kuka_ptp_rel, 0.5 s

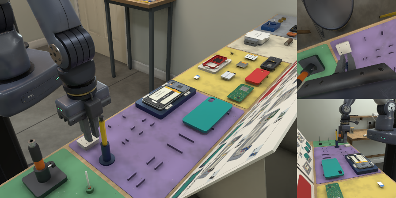R joints 14 41 111 4 27 2, 403 -80 40, 3 3 -100, 35 94 4, 10. Torso joints 545. Base. Camera 713 -456 449, -33 77 -55, 92 38 -1

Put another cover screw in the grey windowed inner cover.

PTP_REL {A1 1.17, A2 0.51, A3 0.06, A4 -2.26, A5 -0.61, A6 -2.97}
